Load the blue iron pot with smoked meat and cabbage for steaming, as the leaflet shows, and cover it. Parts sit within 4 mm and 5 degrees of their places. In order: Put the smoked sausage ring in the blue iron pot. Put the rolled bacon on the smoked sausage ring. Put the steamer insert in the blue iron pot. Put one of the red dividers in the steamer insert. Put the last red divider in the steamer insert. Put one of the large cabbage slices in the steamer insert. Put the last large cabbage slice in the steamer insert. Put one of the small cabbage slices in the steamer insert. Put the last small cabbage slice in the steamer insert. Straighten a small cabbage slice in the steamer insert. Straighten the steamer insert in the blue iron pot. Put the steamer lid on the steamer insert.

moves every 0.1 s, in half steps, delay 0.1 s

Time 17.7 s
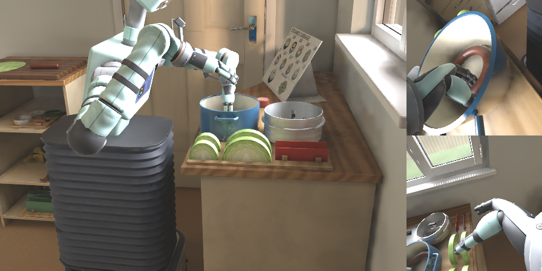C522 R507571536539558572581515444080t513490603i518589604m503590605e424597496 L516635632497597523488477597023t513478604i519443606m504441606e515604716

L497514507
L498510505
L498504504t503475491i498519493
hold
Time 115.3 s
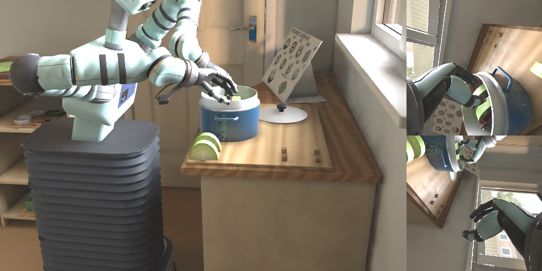C522 R510582515576564489536473589030t513518605i518561605m503562606e399556488 L507601593508591540401502516031t512483604i518439605m504439605e482526646

hold
hold
hold
L494494499
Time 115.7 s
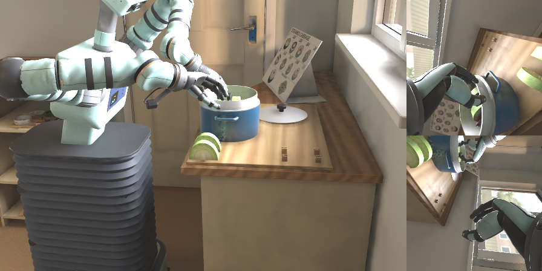C522 R507582511575565488536474589030t513518605i518561605m503562606e395556483 L504602589508591540401502516031t512483604i518439605m504439605e478527643

hold
hold
hold
hold
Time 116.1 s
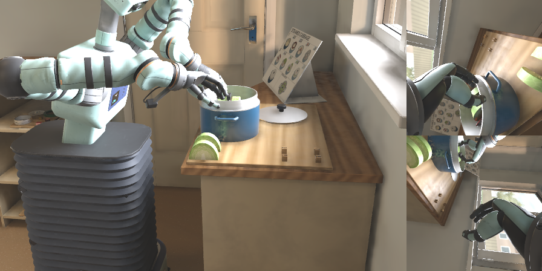C522 R506582511576564488536473589030t513518605i518561605m503562606e394556483 L502602588508591540401502516031t512483604i518439605m504439605e478526642

hold
hold
Li500499500
Lt500508501i500489500m500495500
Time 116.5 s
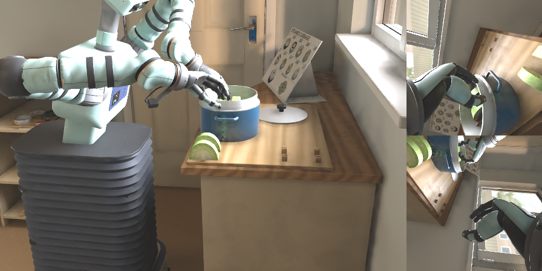C522 R507582511575565488536474589030t513518605i518561605m503562606e394557483 L503602589508591540401502516031t512483604i518439605m504439605e478526642

Lt500525500i500472496m500480499
Lt499538492i500462490m500468494
Lt500537485i500467487m500459486
Lt499525486i500477488
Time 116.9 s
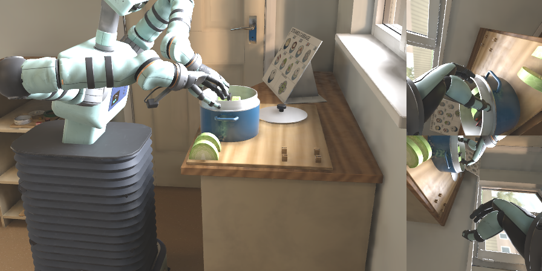C522 R507582511575565488536474589030t513518605i518561605m503562606e394556483 L503602589508591540401502516081t512513602i518406600m504413603e478526642

Lt501512491m500483491
Lt501505495i500495496
hold
L497500501498500499500t500497502i500506504m500504503
